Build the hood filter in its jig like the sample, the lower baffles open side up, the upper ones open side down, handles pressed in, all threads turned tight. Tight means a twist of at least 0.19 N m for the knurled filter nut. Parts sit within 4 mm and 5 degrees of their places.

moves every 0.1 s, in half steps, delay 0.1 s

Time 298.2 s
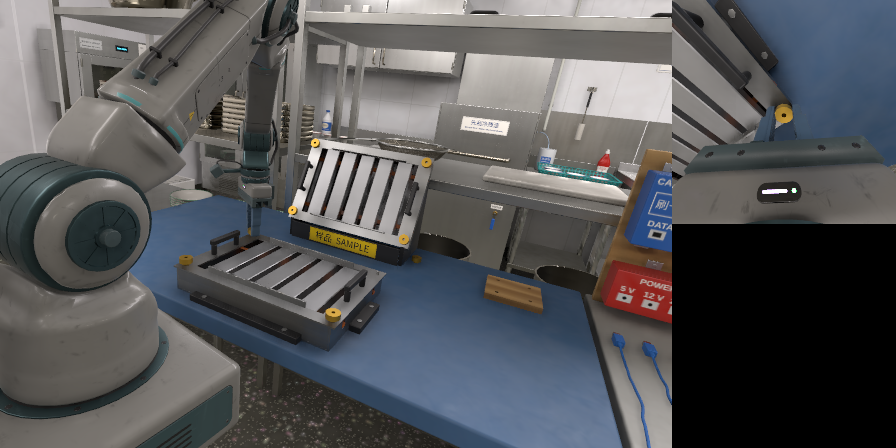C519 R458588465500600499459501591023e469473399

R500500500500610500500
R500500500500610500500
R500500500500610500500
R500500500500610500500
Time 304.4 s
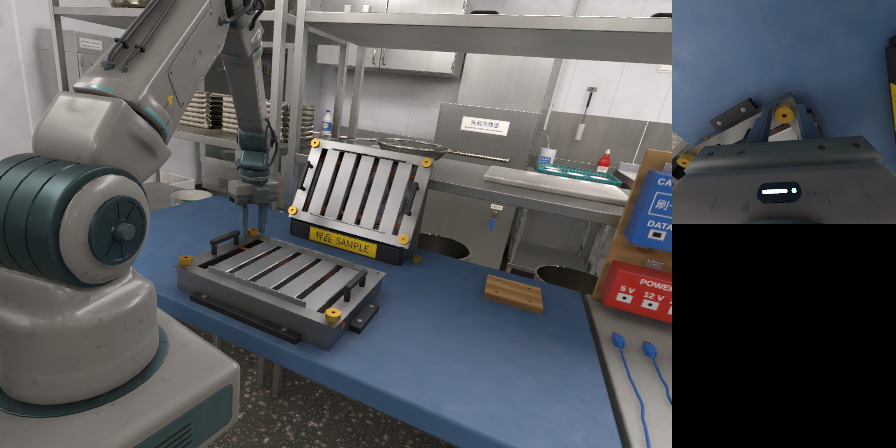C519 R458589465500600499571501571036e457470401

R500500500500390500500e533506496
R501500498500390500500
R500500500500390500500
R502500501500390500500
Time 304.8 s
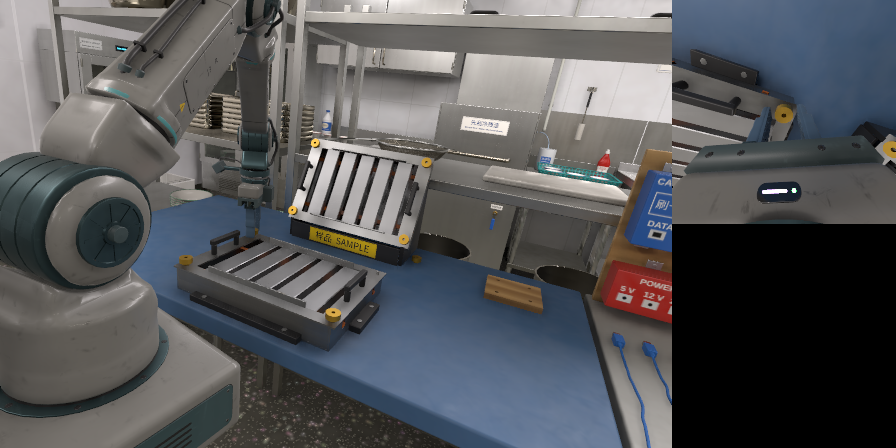C519 R458589465500600499494501600036e465472400

R500500500500388500500
R500500500500392500500
R500500500500428500500
R500500500500472500500
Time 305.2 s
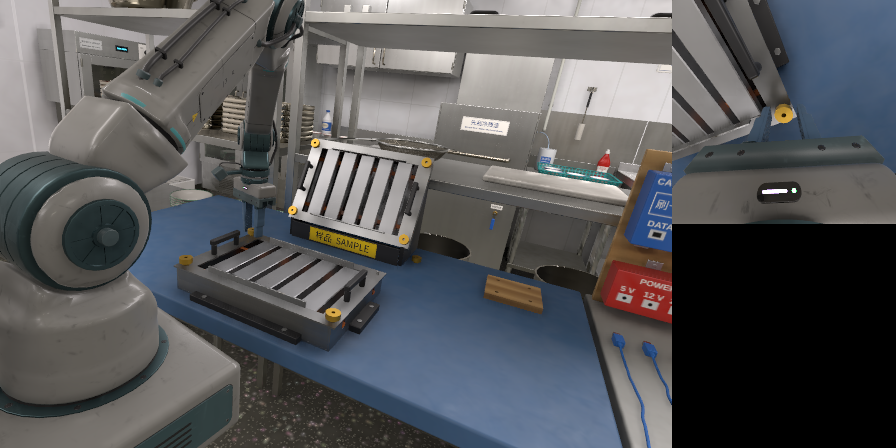C519 R458589465500600499423501563036e473475399

R498500499500494500500
R498500499500500500464
hold
hold
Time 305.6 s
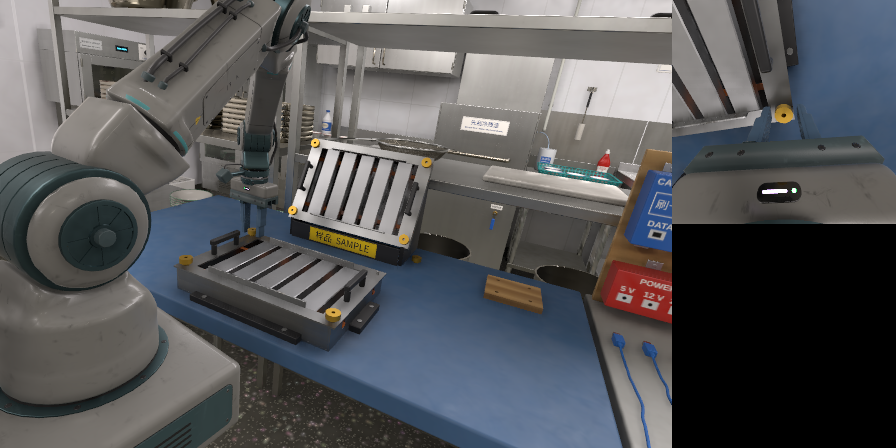C519 R458589465501600499415501553032e474475399

hold
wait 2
R500500500500544500500
R500500500500586500500
R500500500500602500500
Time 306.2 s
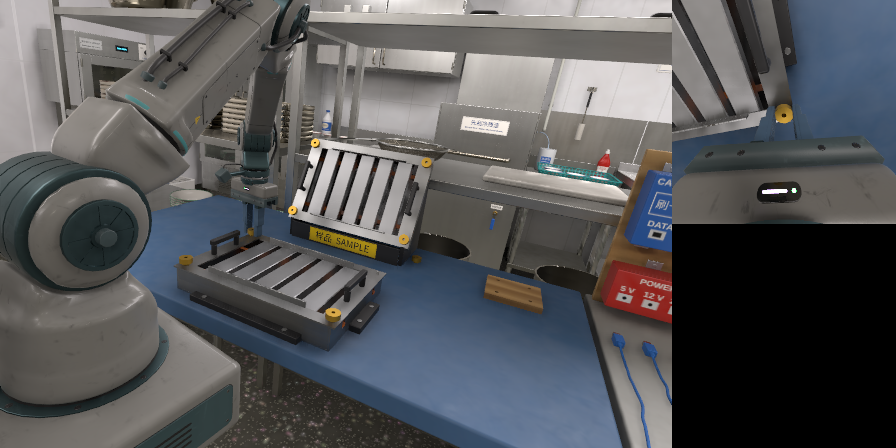C519 R458589465501600499423501563023e473475399

R500500500502604501500
R500500500500604500500
R500500500500604500500
R500500500500604500500
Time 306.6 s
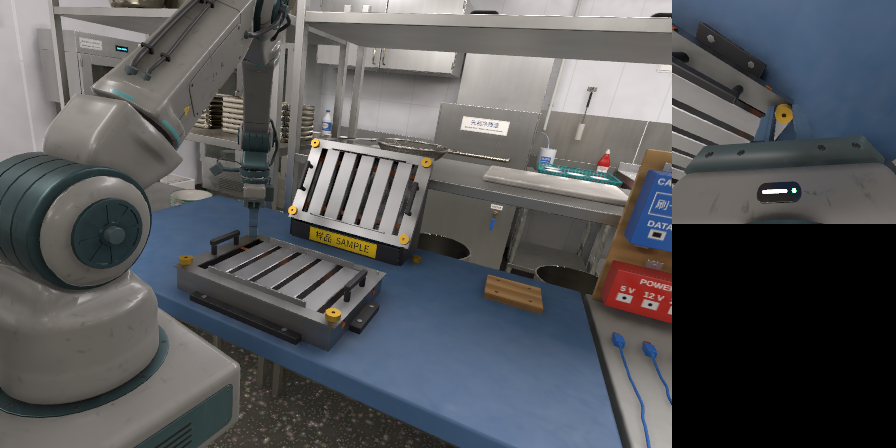C519 R458589465500600499489501599023e466472400

R500500500500604500500
R500500500500604500500
R500500500500604500500e457494505
R500500500500604500500
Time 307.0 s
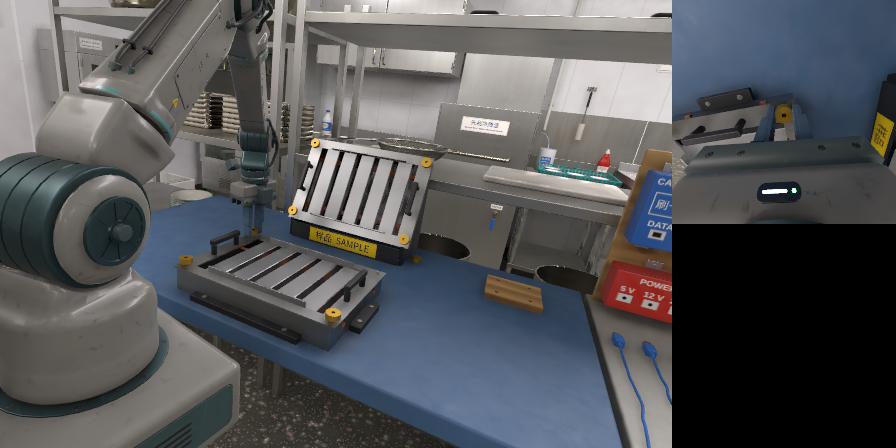C519 R458589465500600499563501578023e458471401

R500500500500604500500
R500500500500604500500
R500500500500604500500
R500500500500604500500
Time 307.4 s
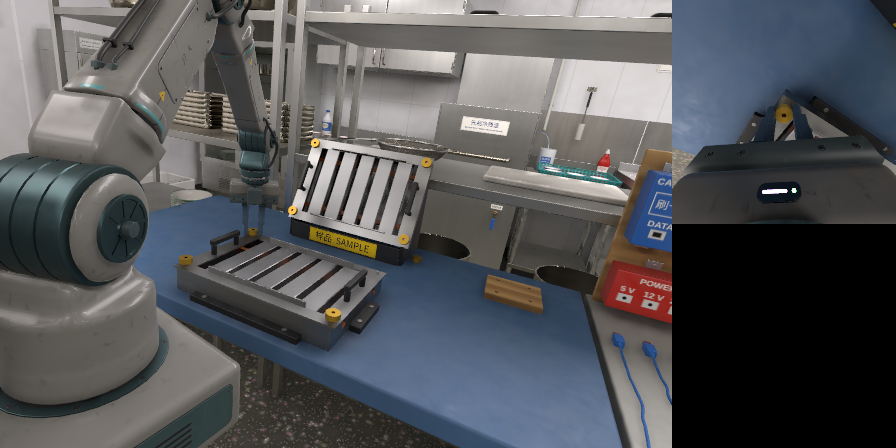C519 R458589465500600499599501511023e449470402

R500500500500604500500
R500502500500604500500
R500502500500604500500
R500502500500604500500
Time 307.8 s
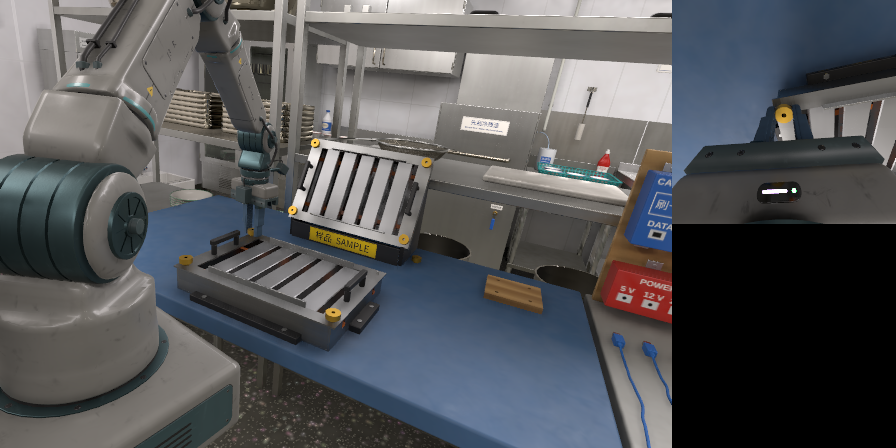C519 R458589465499600499578500437023e442470403

R500502500500604500500
R500502500500604500500
R500502500500604500500
R500502500500604500500
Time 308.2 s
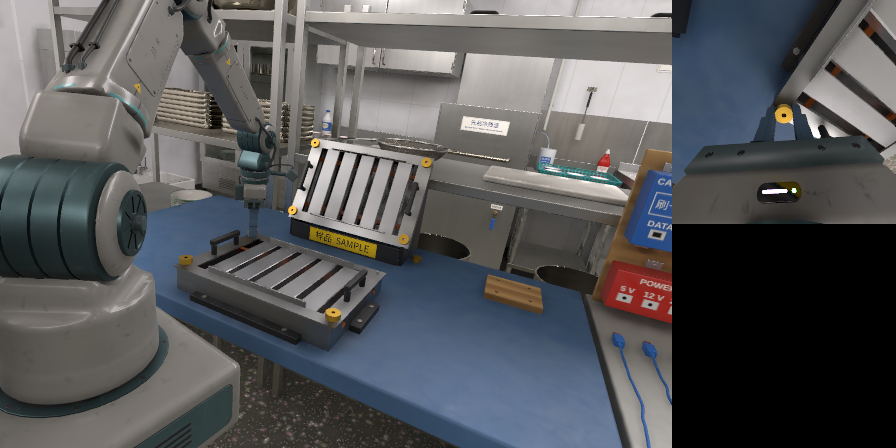C519 R458589465499600499510499401023e434472404

R500502500500604500500
R500502500500604500500e455516506
R500502500500604500500
R501502498501604498500
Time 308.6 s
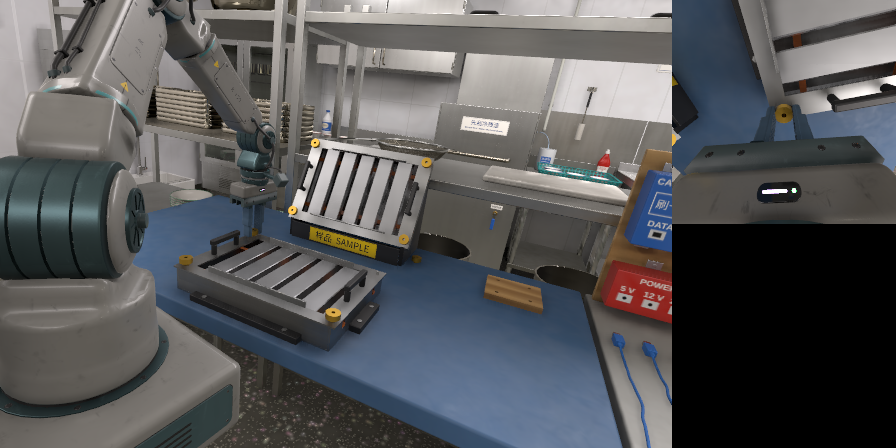C519 R458589465500600500437499422023e426475405

R501502498500604500500
R501502498500604500500
R499502497500604500500
R499502497500604500500
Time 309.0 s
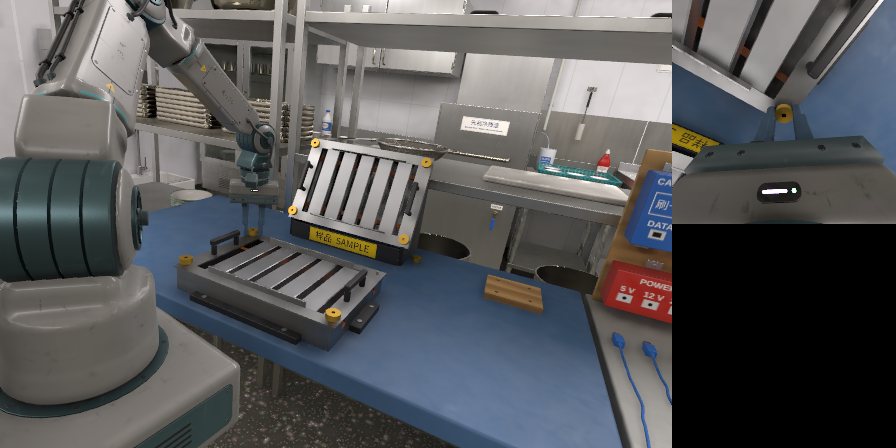C519 R458589466500600500401500490023e418479407

R499502497498596499500
R499502497498560499500
hold
hold
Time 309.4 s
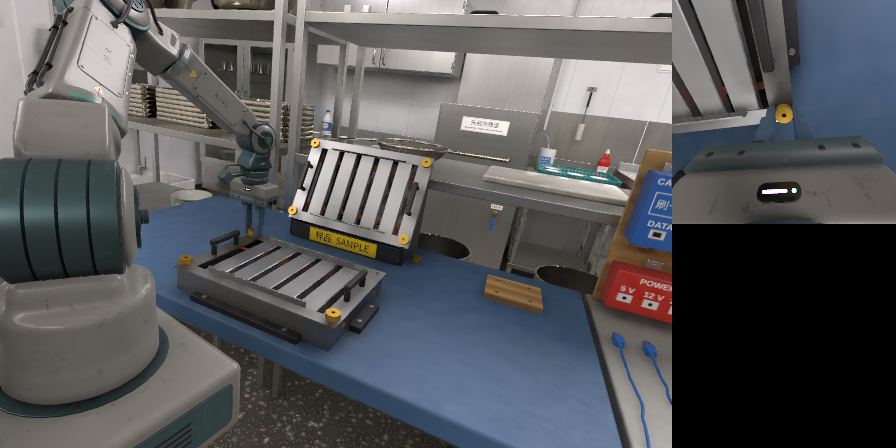C519 R458589466500600500414500552023e411483408

R499502497500500500500
hold
hold
R500500500500500500500
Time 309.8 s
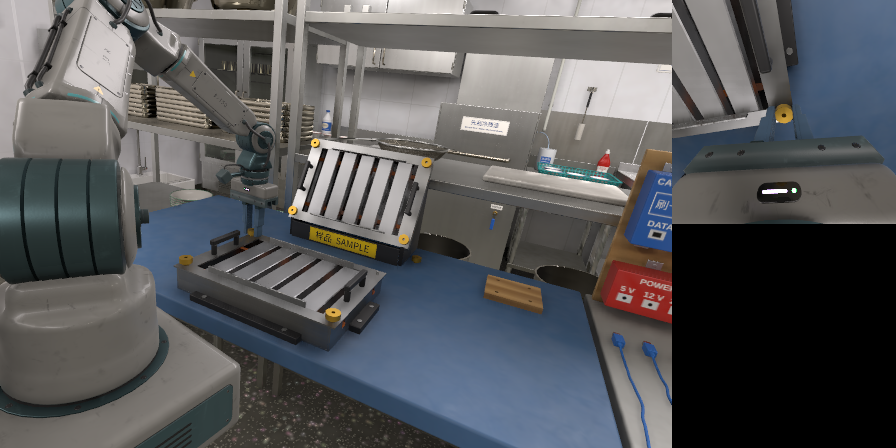C519 R458589466500600500416500554023e411483408

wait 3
R500500500500500500513
hold
R500500500500496500500
R501500498500460500500
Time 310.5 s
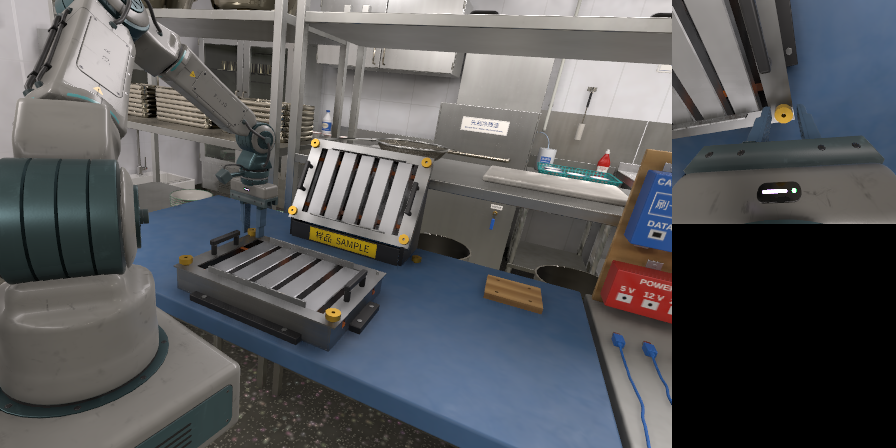C519 R458589466500600500416500554036e411483408

R501502498498416499500
R501502498498394499500
R500500500500388500500
R500498500500388500500
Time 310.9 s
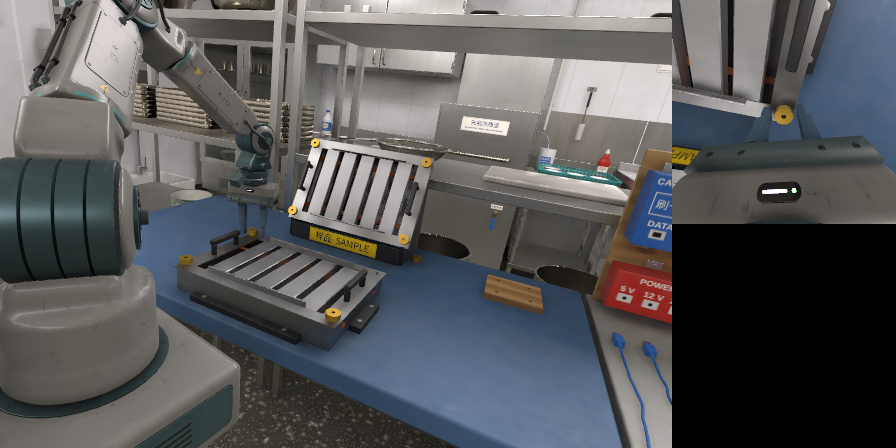C519 R458589465501600499400501505036e416480407

R502498501500390500500
R500500500500390500500
R500500500500388500500
R500498500500388500500
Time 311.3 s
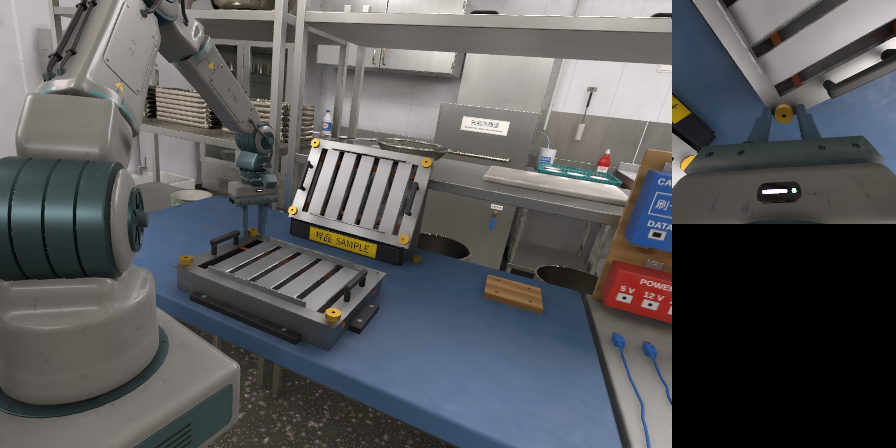C519 R458589465501600500429500429036e425475405

R500498500499390502500
R500500500499390502500
R500500500500390500500e533492496
R500500500500390500500
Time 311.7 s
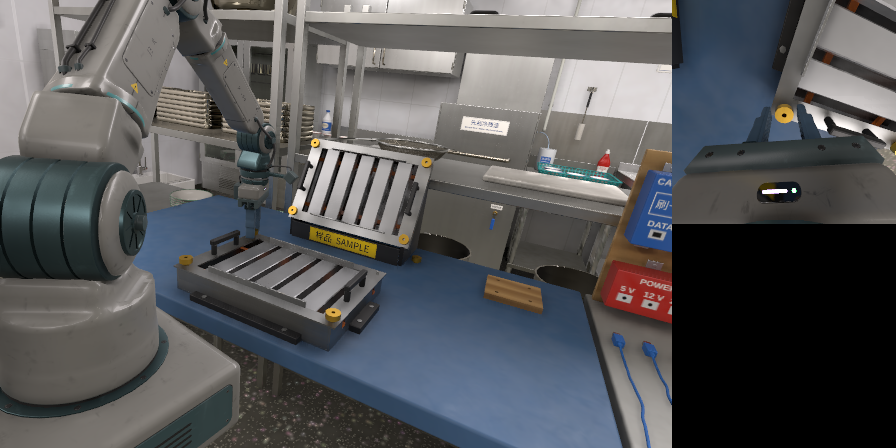C519 R458589465500600500505500400036e434472404

R500500500500388500500
R503500499500388500500
R501498498500390500500
R498500499500390500500
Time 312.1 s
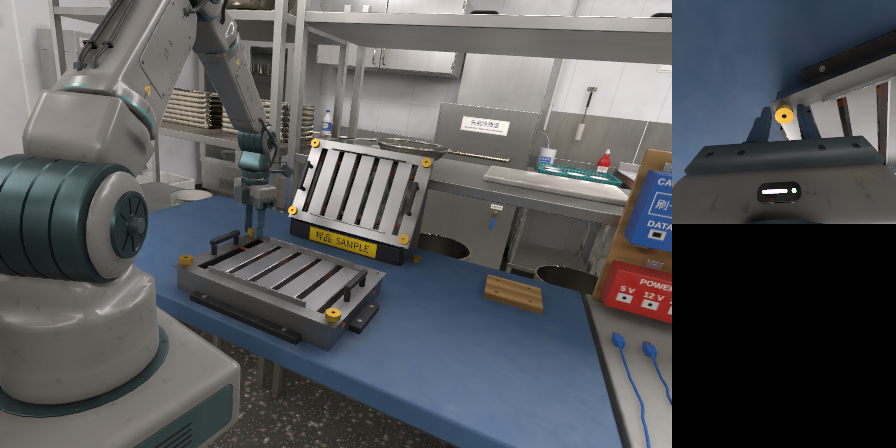C519 R458589465499600500578500437036e442470403

R500500500500390500500
R502500501500390500500
R500500500500388500500
R500500500500388500500
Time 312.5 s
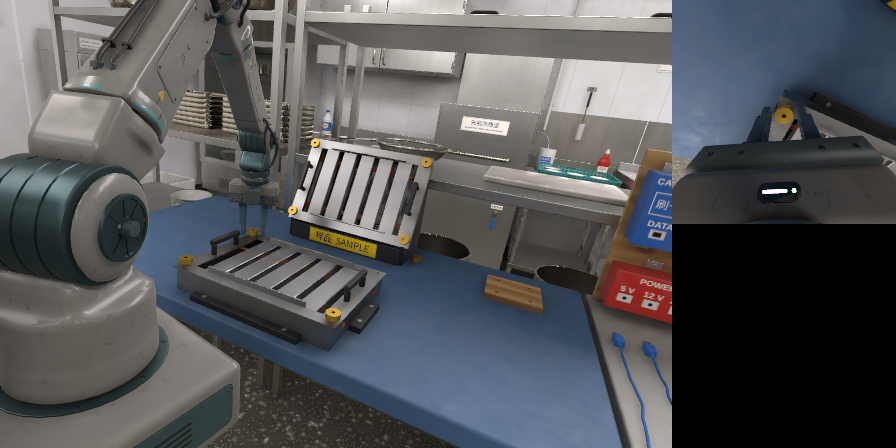C519 R458589465499600499599501516036e451470402

R500500500501390498500
R501500498501390498500
R501500498500390500500
R500500500500390500500
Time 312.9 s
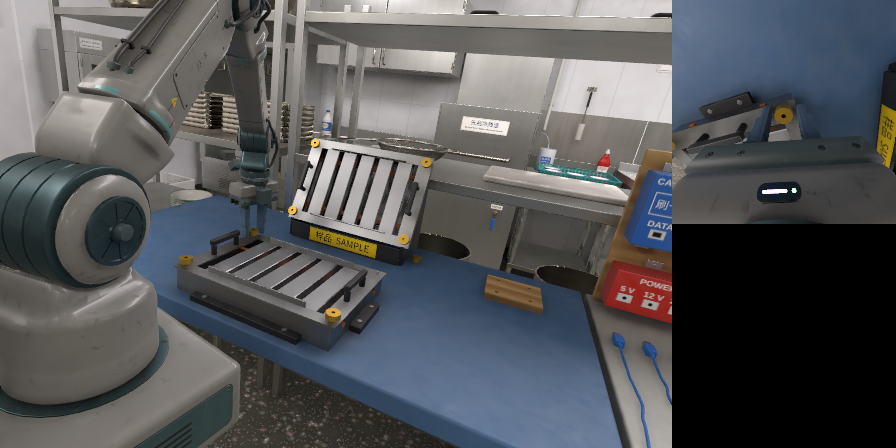C519 R458589465500600499554500584036e459471401

R500500500500390500500
R500500500498388499500
R500500500500388500500e533510496
R500500500500390500500
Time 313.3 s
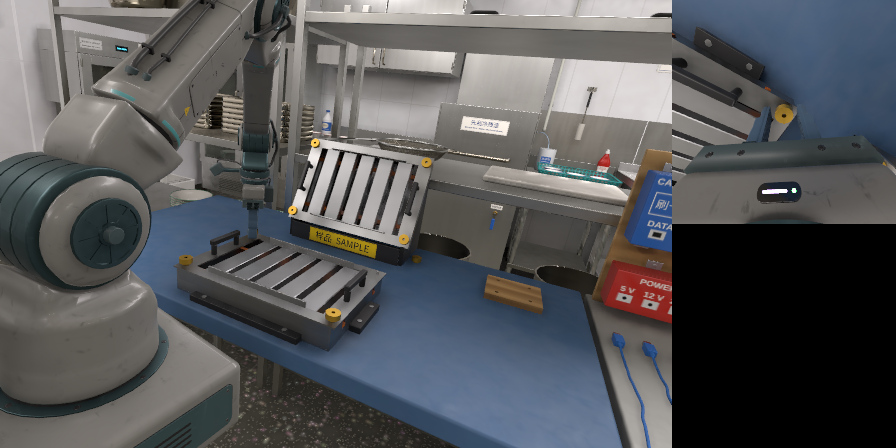C519 R458589465500600499474501596036e468473400

R500500500500392500500
R500500500500426500500
hold
R498498499500496500500
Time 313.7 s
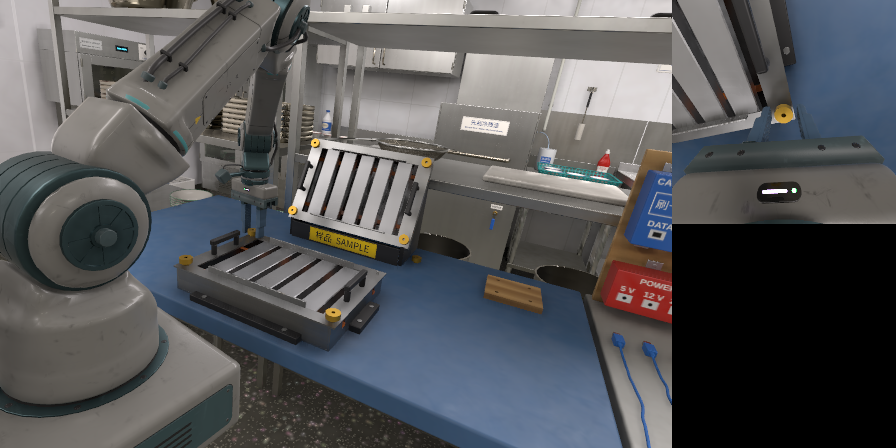C519 R458589466500600499416501555036e474475399

R500500500500500500464
hold
hold
hold
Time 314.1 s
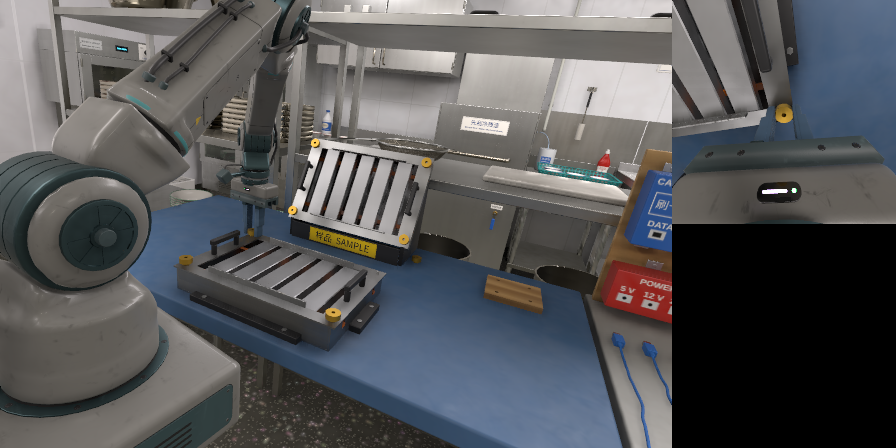C519 R458589465501600499415501553023e475475399

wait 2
R500500500500544500500
R500500500500588500500
R500500500500602500500
R500500500502602501500
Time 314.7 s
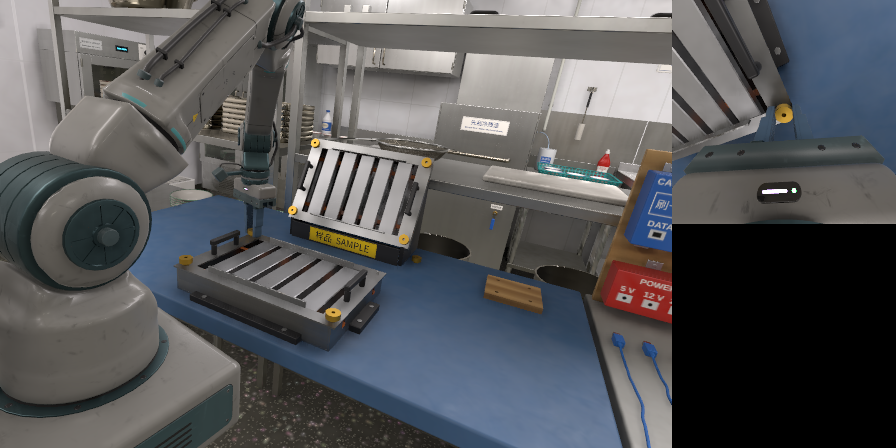C519 R458589465501600499436501577023e471474399

R500500500500604500500
R500500500500604500500
R500500500500604500500
R500500500500604500500
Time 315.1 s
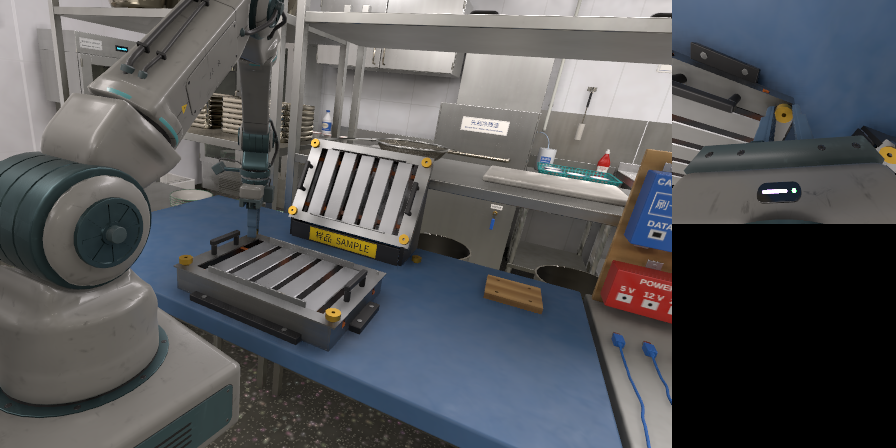C519 R458589465500600499509501600023e464472400

R499500502500604500500
R499500502500604500500
R499500502500604500500
R499500502500604500500
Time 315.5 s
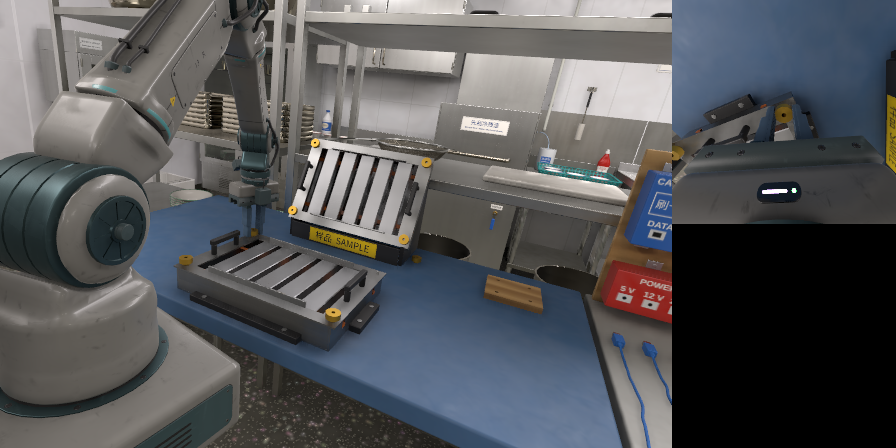C519 R458589465500600499577501564023e456471401

R499500502500604500500
R499502502500604500500
R499502502500604500500
R501502503500602500500
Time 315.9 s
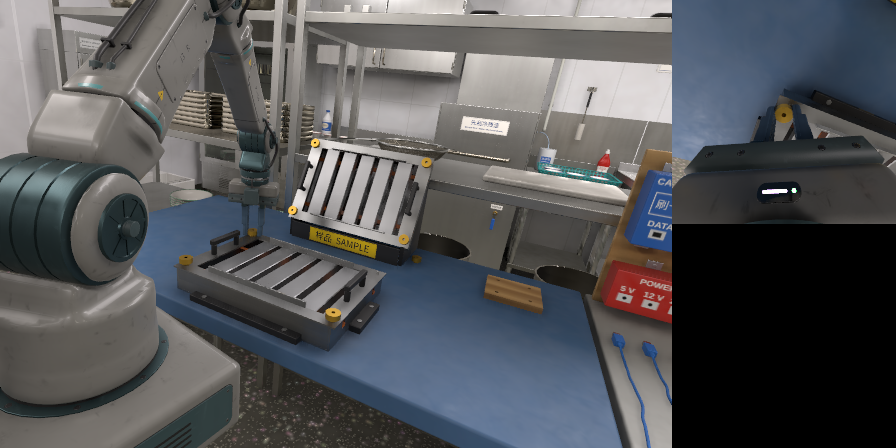C519 R458589465500600499600500491023e449470402

R501502503500602500500
R501502503500604500500e457506505
R502502501500604500500
R502502501500604500500
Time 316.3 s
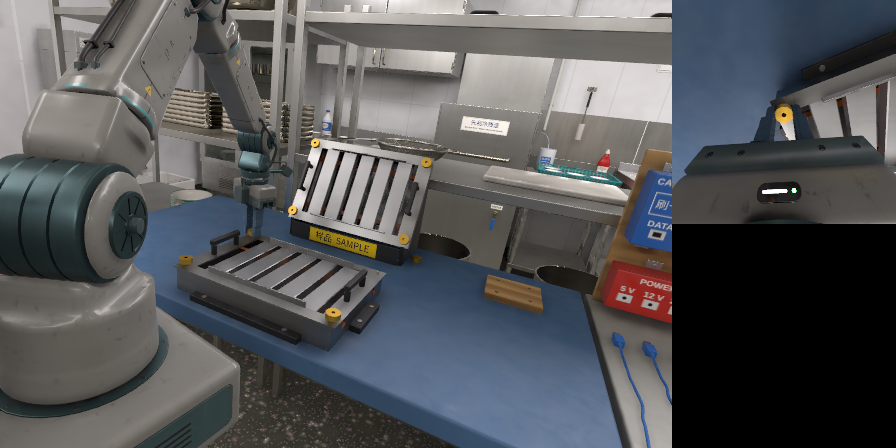C519 R458589465499600499565500424023e440471403

R502502501500604500500
R502502501501604498500
R502502501501604498500
R500502500500604500500
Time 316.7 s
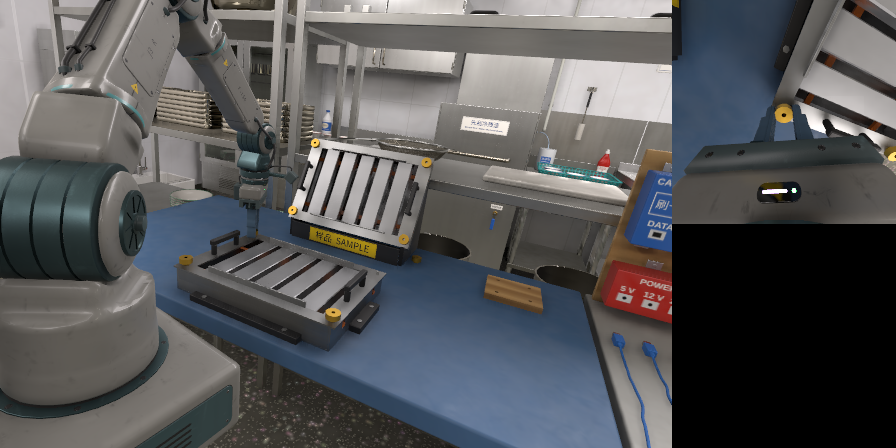C519 R458589465500600500492499400023e432473404

R500502500500604500500
R501502498500602500500
R501502498500594500500
R501502498500588500500
